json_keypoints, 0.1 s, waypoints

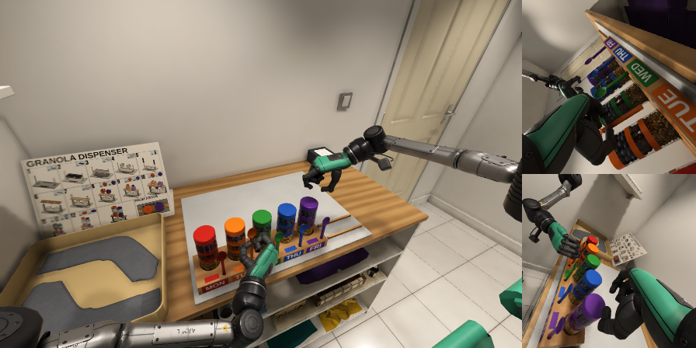R 494 -392 213, 9 24 -97, 36 90 26, 15, tips 17 26 106, 17 68 108, 7 44 75, -10 41 66, -21 39 60. L 456 -163 138, 100 8 -1, -8 100 -1, 0, tips 17 -35 106, 19 -55 108, 6 -44 71, -10 -41 63, -21 -40 57. Base. Head -23 31. Camera 92 -35 596, 78 -33 -54, -39 -92 1
{"right": {"points": [482.9, -420.2, 329.3, 487.8, -407.4, 208.8, 500.3, -375.8, 217.7], "thumb": [17.1, 25.7, 106.5], "index": [17.5, 68.2, 108.0], "middle": [6.5, 43.5, 74.6], "ring": [-9.8, 40.6, 65.7], "little": [-21.5, 39.1, 59.6]}, "left": {"points": [336.1, -172.1, 139.1, 454.9, -152.6, 138.2, 456.5, -172.5, 138.4], "thumb": [17.5, -35.0, 106.1], "index": [18.7, -54.7, 107.9], "middle": [6.3, -43.6, 70.5], "ring": [-9.7, -41.0, 62.8], "little": [-20.9, -39.9, 56.7]}, "base": [0.0, 0.0, 0.000], "head": [-0.399, 0.547]}

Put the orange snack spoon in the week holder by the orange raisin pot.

{"right": {"points": [483.1, -419.9, 328.7, 487.8, -407.3, 208.1, 500.5, -375.3, 217.2], "thumb": [17.1, 25.6, 106.5], "index": [17.7, 68.7, 107.3], "middle": [6.5, 43.6, 73.8], "ring": [-9.9, 40.7, 64.8], "little": [-21.1, 39.2, 58.8]}, "left": {"points": [330.8, -169.8, 117.1, 449.6, -150.1, 116.1, 451.2, -170.3, 116.3], "thumb": [17.6, -36.8, 105.4], "index": [18.8, -53.0, 107.1], "middle": [6.2, -43.5, 70.4], "ring": [-9.8, -41.3, 62.7], "little": [-21.3, -39.4, 58.0]}, "base": [0.0, 0.5, 0.000], "head": [-0.395, 0.547]}
